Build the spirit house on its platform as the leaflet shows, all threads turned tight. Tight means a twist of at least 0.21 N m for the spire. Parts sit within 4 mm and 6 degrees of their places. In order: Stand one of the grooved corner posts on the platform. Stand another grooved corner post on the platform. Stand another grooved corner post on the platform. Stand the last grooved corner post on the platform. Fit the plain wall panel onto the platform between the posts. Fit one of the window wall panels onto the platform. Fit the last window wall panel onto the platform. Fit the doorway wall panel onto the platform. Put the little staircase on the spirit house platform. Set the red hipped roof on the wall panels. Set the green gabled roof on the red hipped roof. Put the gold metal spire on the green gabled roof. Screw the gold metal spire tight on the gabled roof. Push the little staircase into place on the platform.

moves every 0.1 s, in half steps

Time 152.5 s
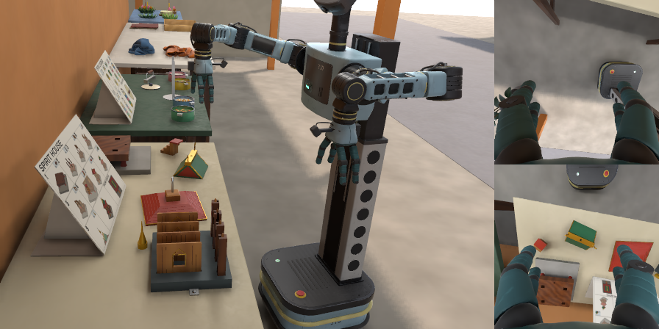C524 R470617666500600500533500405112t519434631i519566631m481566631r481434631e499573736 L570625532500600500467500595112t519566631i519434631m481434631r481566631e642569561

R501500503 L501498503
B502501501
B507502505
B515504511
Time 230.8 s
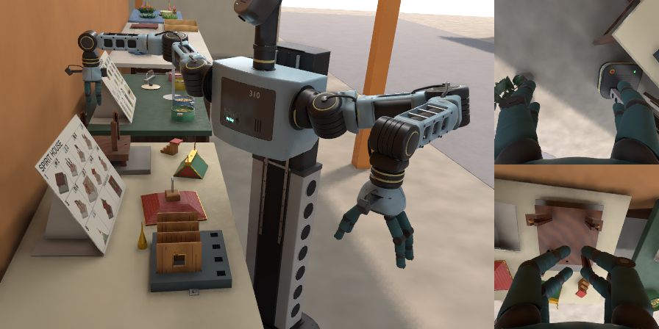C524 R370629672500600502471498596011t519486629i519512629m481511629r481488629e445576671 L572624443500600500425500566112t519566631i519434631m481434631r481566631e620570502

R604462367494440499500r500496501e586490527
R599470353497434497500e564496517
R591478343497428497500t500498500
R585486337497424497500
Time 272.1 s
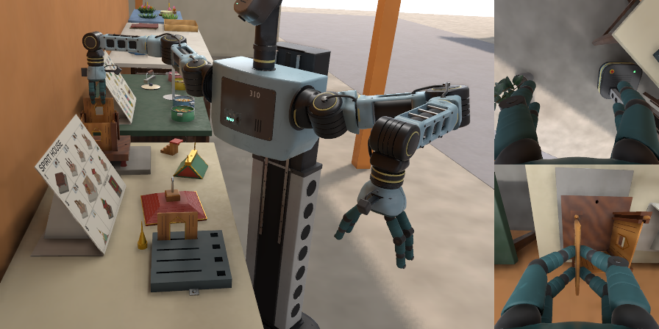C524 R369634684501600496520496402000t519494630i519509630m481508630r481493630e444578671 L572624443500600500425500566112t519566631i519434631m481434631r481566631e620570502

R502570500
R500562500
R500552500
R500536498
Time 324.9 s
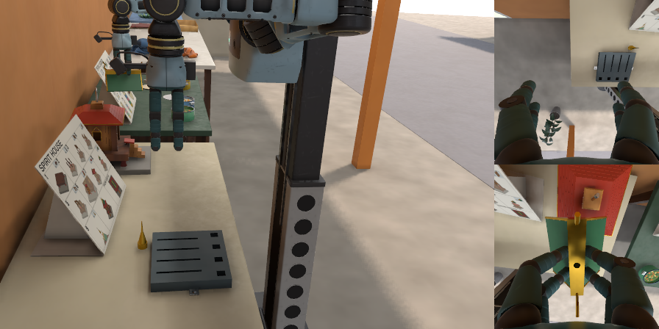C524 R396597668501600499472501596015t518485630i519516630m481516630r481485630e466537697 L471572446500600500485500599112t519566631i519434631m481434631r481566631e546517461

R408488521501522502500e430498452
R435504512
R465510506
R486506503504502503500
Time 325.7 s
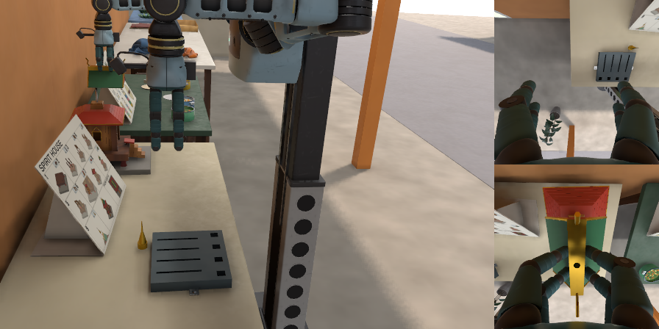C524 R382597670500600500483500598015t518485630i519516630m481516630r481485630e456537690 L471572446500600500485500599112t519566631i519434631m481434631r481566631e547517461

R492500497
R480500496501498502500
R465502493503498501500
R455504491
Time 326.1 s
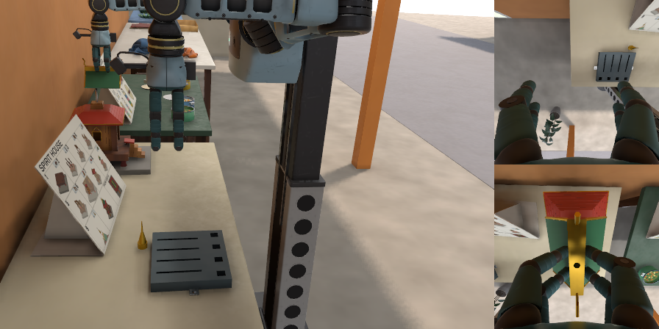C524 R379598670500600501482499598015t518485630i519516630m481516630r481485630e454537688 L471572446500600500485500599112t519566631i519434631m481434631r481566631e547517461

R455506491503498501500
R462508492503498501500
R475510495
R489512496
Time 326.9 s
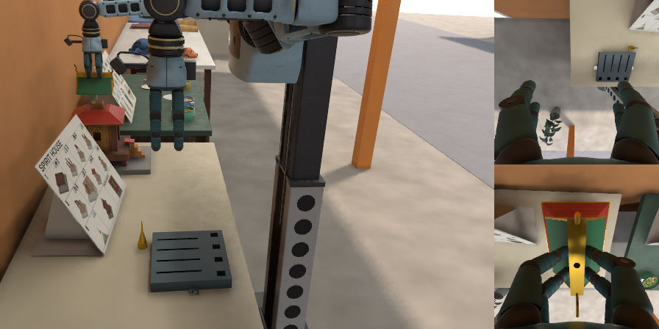C524 R372604668500600502481498598015t518485630i519516630m481516630r481485630e447540681 L471572446500600500485500599112t519566631i519434631m481434631r481566631e547517461

R502522499
R503516501
R504512500
R504510500
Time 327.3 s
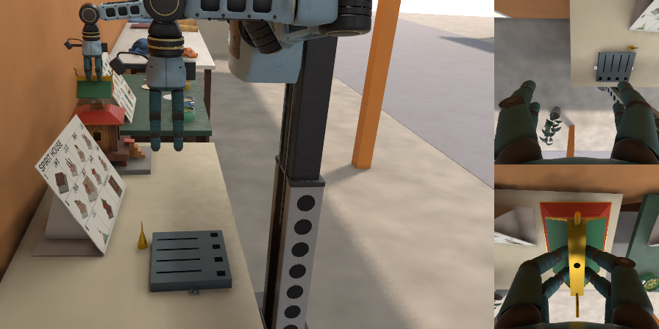C524 R372606668500600502481498598015t518485630i519516630m481516630r481485630e447541681 L471572446500600500485500599112t519566631i519434631m481434631r481566631e547517461

R503514501
R503516501
hold
Rt500529484
R502516504
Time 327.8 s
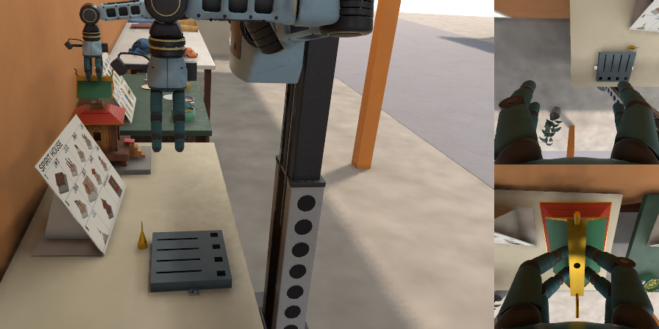C524 R372606668499600502481497598015t518485630i519516630m481516630r481485630e447541680 L472572445500600500485500599112t519566631i519434631m481434631r481566631e546517461

Rt500530482
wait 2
R502510504
R502504504
R501502502
R498502501
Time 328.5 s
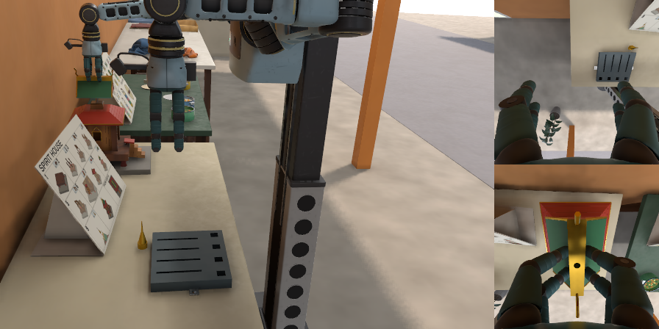C524 R372606668500600502481498598015t518485630i519516630m481516630r481485630e447541680 L471572445500600500485500599112t519566631i519434631m481434631r481566631e546518461

R502502499
R504502498
R506504499
R507504501
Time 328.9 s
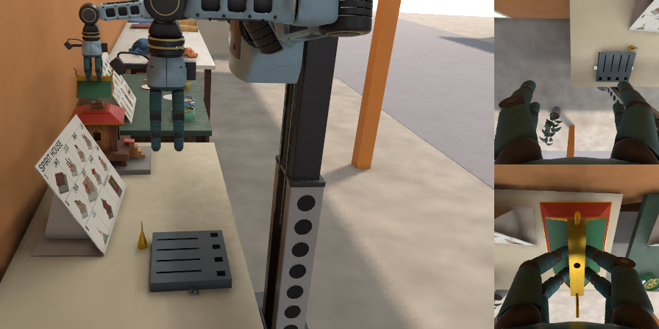C524 R372606668500600502481498598015t518485630i519516630m481516630r481485630e447541680 L471572446500600500485500599112t519566631i519434631m481434631r481566631e546517461

hold
R506504504
R504504507
hold
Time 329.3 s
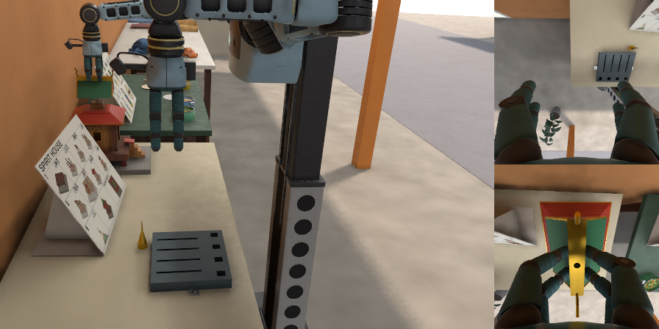C524 R372606668499600502481498598015t518485630i519516630m481516630r481485630e448541681 L471572446500600500485500599112t519566631i519434631m481434631r481566631e547517461

R500504504
R497504504
R498504501
R499504498
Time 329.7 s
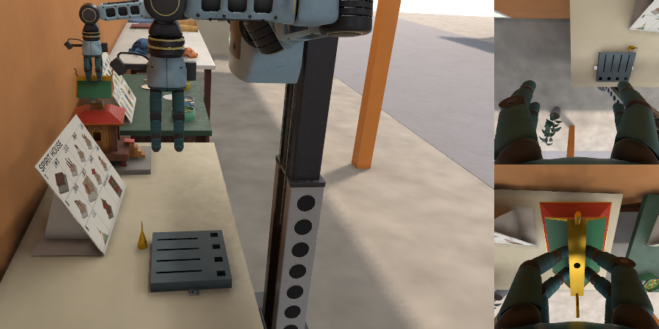C524 R372606668500600502481498598015t518485630i519516630m481516630r481485630e447541680 L471572445500600500485500599112t519566631i519434631m481434631r481566631e547517461

R502504499
R503506501
R504510503
R504516503
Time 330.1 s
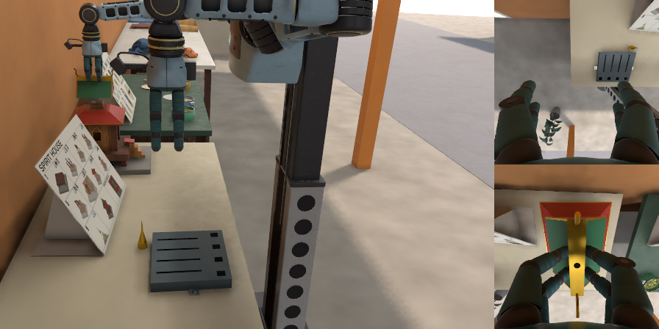C524 R372606668500600502481498598015t518485630i519516630m481516630r481485630e447541680 L471572445500600500485500599112t519566631i519434631m481434631r481566631e546517461

hold
hold
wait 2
R502504504
R502490504
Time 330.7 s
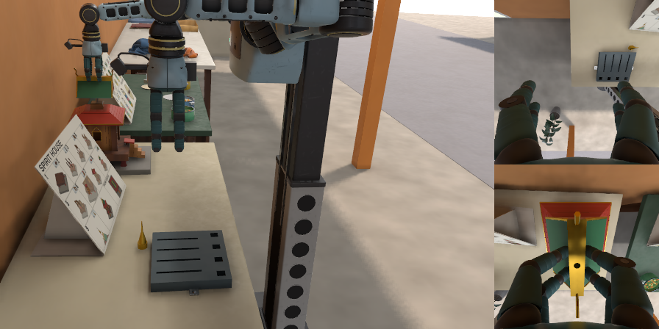C524 R372606668499600502481498598015t518485630i519516630m481516630r481485630e447542680 L472572445500600500485500599112t519566631i519434631m481434631r481566631e546517461

R502472504
R504456503e501478506
R505446502
R507452501
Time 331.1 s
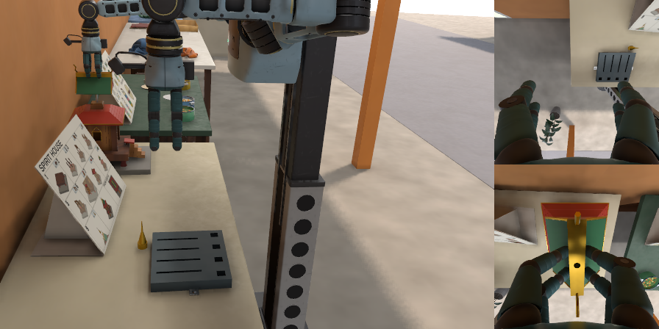C524 R372602669500600502481498598015t518485630i519516630m481516630r481485630e448539681 L471572446500600500485500599112t519566631i519434631m481434631r481566631e547518461

R505466497
hold
hold
hold
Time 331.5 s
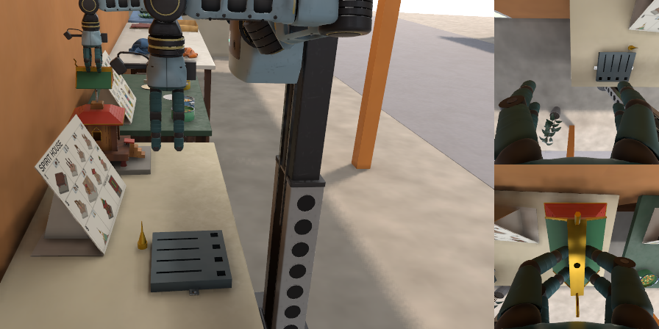C524 R372598668500600502481498598015t518485630i519516630m481516630r481485630e448538681 L471572446500600500485500599112t519566631i519434631m481434631r481566631e547518461

hold
hold
hold
hold
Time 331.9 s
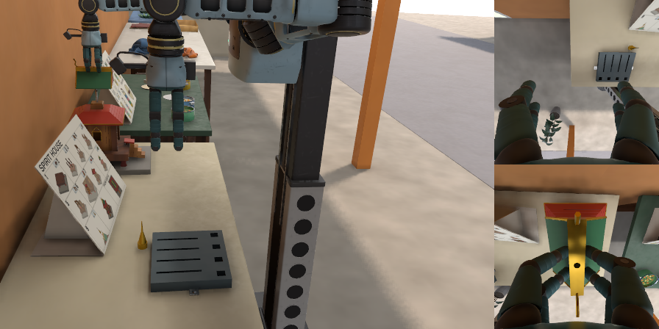C524 R372598668500600502481498598015t518485630i519516630m481516630r481485630e448538681 L471572446500600500485500599112t519566631i519434631m481434631r481566631e547517461

R504496500
hold
hold
hold
R506502499
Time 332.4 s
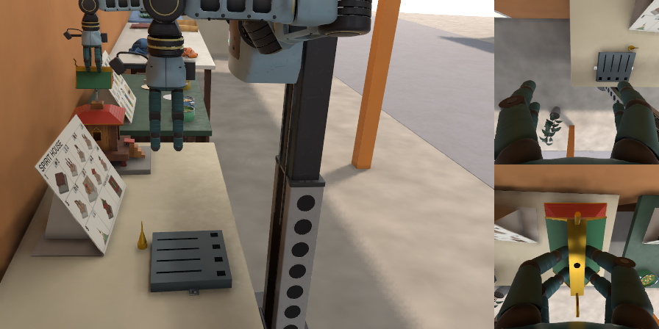C524 R372598668500600502481498598015t518485630i519516630m481516630r481485630e448538682 L471572446500600500485500599112t519566631i519434631m481434631r481566631e547518461

R506506499500502500500
R506510499
R504512500
R503518501
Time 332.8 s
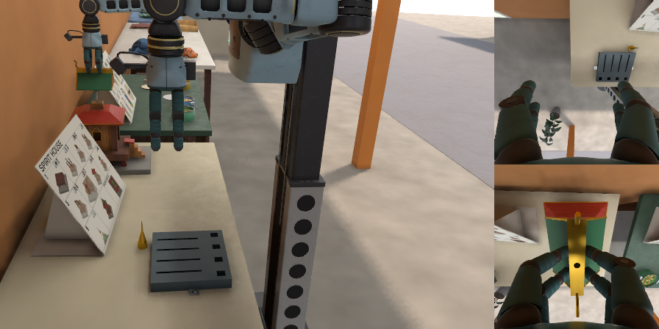C524 R373599668500600502482498598015t518485630i519516630m481516630r481485630e448538682 L471572446500600500485500599112t519566631i519434631m481434631r481566631e547518461

R503526501
R503528501
R503528501
R504522500
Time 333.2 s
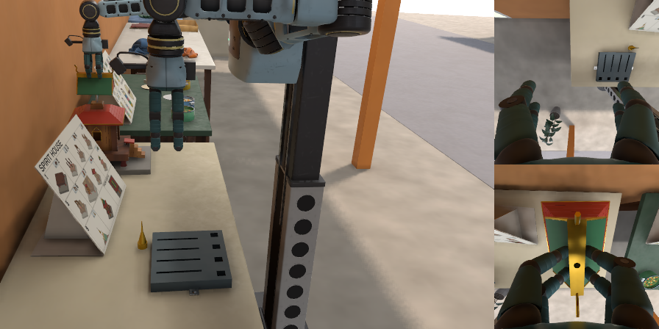C524 R373604668500600502482498598015t518485630i519516630m481516630r481485630e448540681 L471572446500600500485500599112t519566631i519434631m481434631r481566631e547518461

R504516500
R504512498
R502510499
R502510499
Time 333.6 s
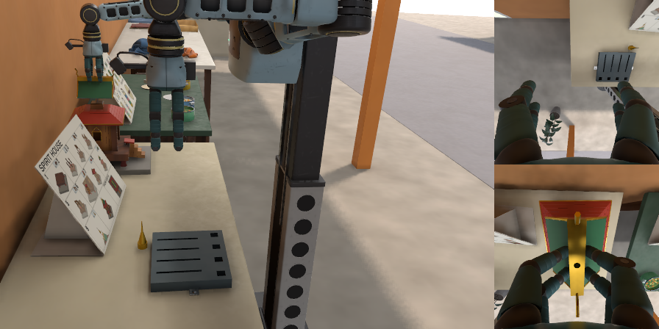C524 R373607668500600502482498598015t518485630i519516630m481516630r481485630e448541681 L471572446500600500485500599112t519566631i519434631m481434631r481566631e547518461

R503508501
hold
hold
hold
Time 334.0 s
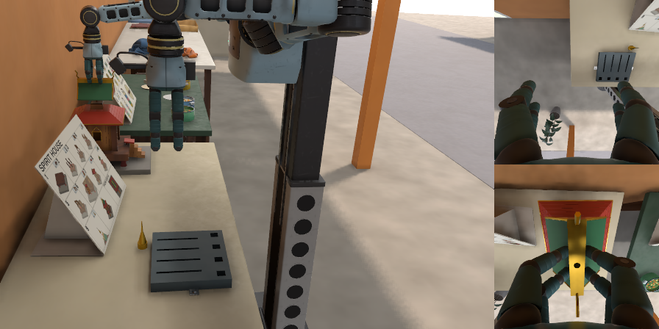C524 R373608668500600502482498598015t518485630i519516630m481516630r481485630e448542681 L471572446500600500485500599112t519566631i519434631m481434631r481566631e547518461

hold
R502510499
R502522499
R502538499
R504546500
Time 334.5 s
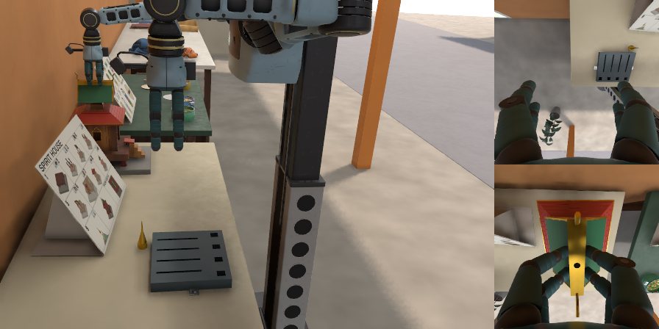C524 R373611668500600502482498598015t518485630i519516630m481516630r481485630e447543680 L471572446500600500485500599112t519566631i519434631m481434631r481566631e547518461

R504548500
R504540500
R504530498
R502520499t500523488i500465478m500465478r500535478
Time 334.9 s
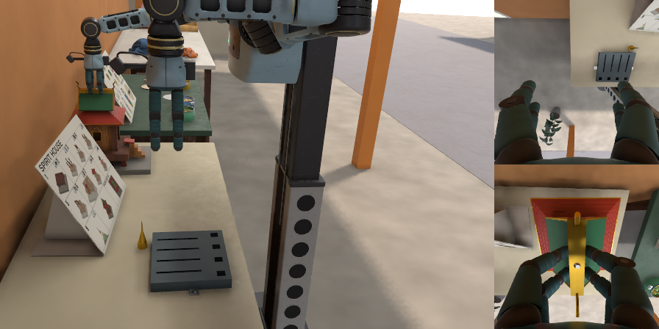C524 R373619668500600502482498598015t518485630i519516630m481516630r481485630e447546679 L471572446500600500485500599112t519566631i519434631m481434631r481566631e547518461

Rt500508497i500487495m500487495r500513495
Rt500499500i500501500m500501500r500499500
Rt500497500i500503500m500503500r500497500
Rt500495500i500504500m500504500r500495500
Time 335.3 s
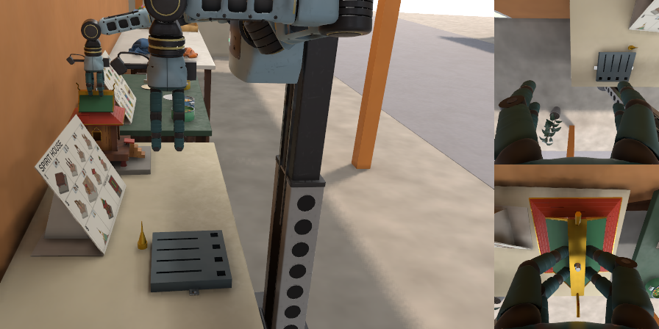C524 R373620668500600502482498598019t518483630i519519631m481519631r481483631e446546678 L471572446500600500485500599112t519566631i519434631m481434631r481566631e547518461

R503502501t500490501i500509500m500509500r500489500
Ri500509500m500509500
Ri500506500m500506500r500493500
Ri500502500m500502500
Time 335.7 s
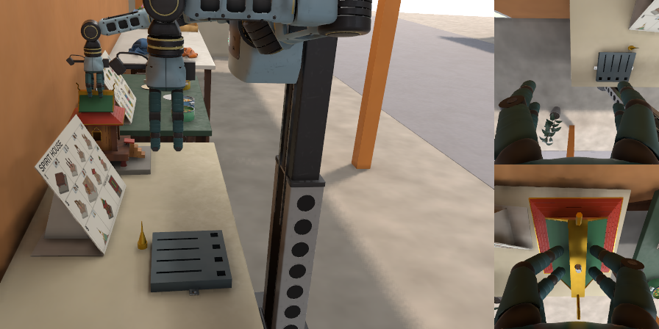C524 R373620668500600502482498598037t518474631i519527631m481527631r481473631e447547679 L471572446500600500485500599112t519566631i519434631m481434631r481566631e547518461

hold
R503496501
R501482502
R503462501
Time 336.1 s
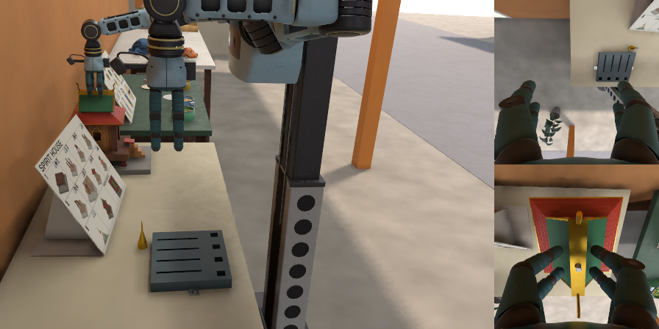C524 R373619668500600502482498598038t518473631i519527631m481527631r481473631e447546679 L471572446500600500485500599112t519566631i519434631m481434631r481566631e547518461

R503442501e503472510
R504430498500498500500
R507434488500492500500
R514448473499484498500
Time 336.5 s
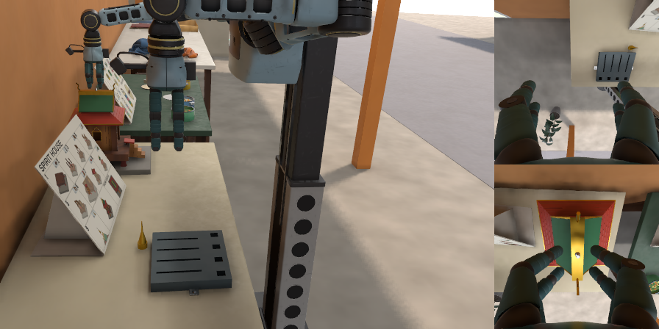C524 R373610668499600502481498598038t518473631i519527631m481527631r481473631e448542681 L471572446500600500485500599112t519566631i519434631m481434631r481566631e547518461

R524474455497466499500
R533494437497450499500
R544514427497432499500
R550526424496422497500
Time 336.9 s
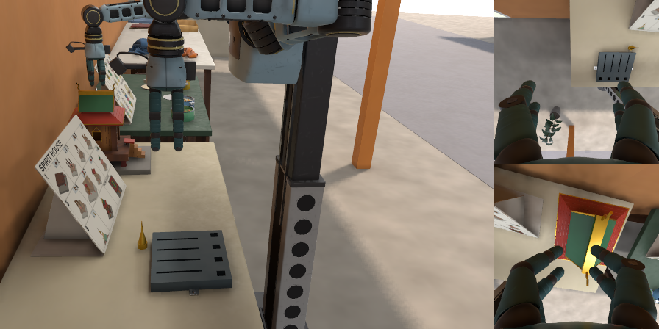C524 R377607659499600501459498591038t518473631i519527631m481527631r481473631e449541683 L471572446500600500485500599112t519566631i519434631m481434631r481566631e547518461

R551536428496414497500
R552542434497410499500e504508504
R550546439497410499500
R551546446499410498500
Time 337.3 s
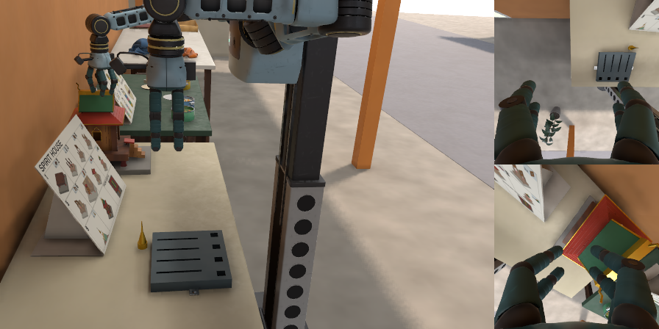C524 R385614648499600501421499562038t518473631i519527631m481527631r481473631e451543684 L471572446500600500485500599112t519566631i519434631m481434631r481566631e546518461

R549546449499410498500
R548546452499410498500
R546546453499410498500
R544546454497410499500
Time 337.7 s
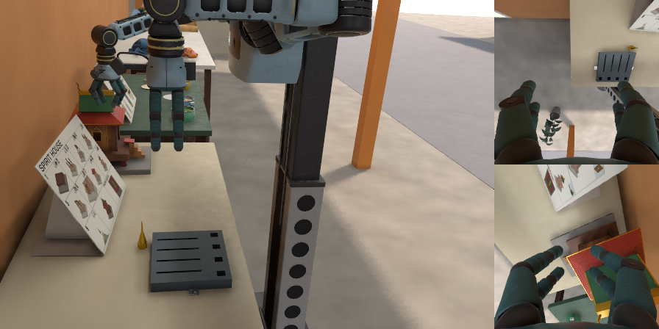C524 R392621640500600501401500517038t518473631i519527631m481527631r481473631e451545684 L471572446500600500485500599112t519566631i519434631m481434631r481566631e546518461

R545548456497410499500e493512490
R545548456498410501500
R545548456500410500500
R544548454500410500500
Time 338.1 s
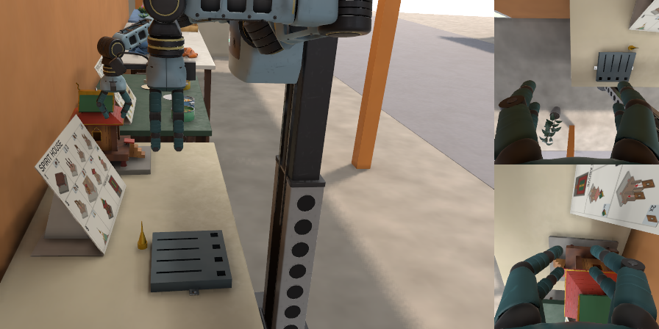C524 R399629632500600500405500467038t518473631i519527631m481527631r481473631e450547683 L471572446500600500485500599112t519566631i519434631m481434631r481566631e546518461

R543548452500410500500
R544550449499410498500
R545552447499410498500
R547554446500410500500e482522469
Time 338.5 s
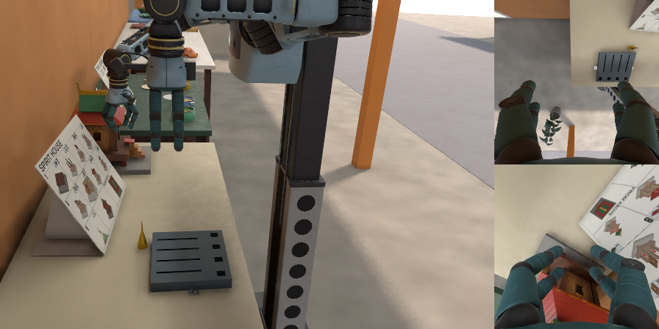C524 R405637624500600500432500426038t518473631i519527631m481527631r481473631e448551680 L471572446500600500485500599112t519566631i519434631m481434631r481566631e546518461

R547556441500410500500e480520463
R548558439498412501500e481524461
R548558439500420500500e481528456
R547556441499430498500e482528455
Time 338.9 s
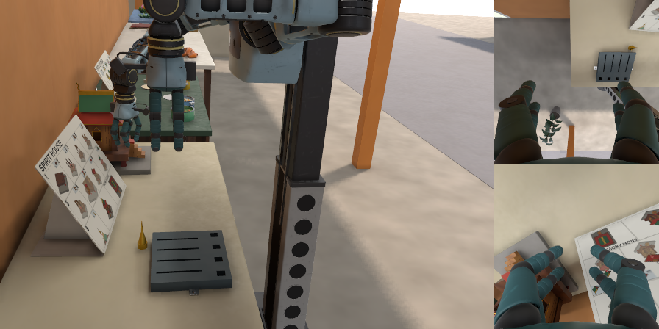C524 R413646615500600501475500403038t518473631i519527631m481527631r481473631e445554673 L471572446500600500485500599112t519566631i519434631m481434631r481566631e546517461

R540548449500450500500
R532540462498470501500
R520524477498486501500
hold
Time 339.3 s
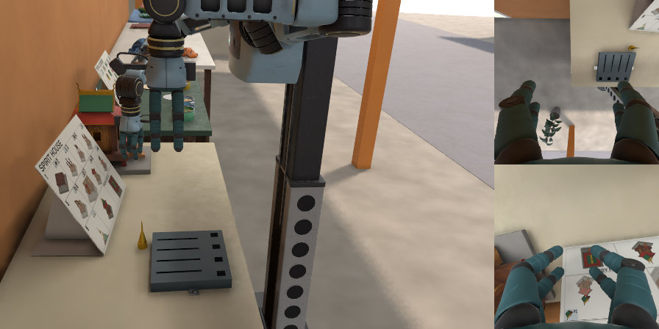C524 R418653607500600500497500400038t518473631i519527631m481527631r481473631e443558668 L471572445500600500485500599112t519566631i519434631m481434631r481566631e546517461

R505504497
hold
hold
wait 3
R500500504
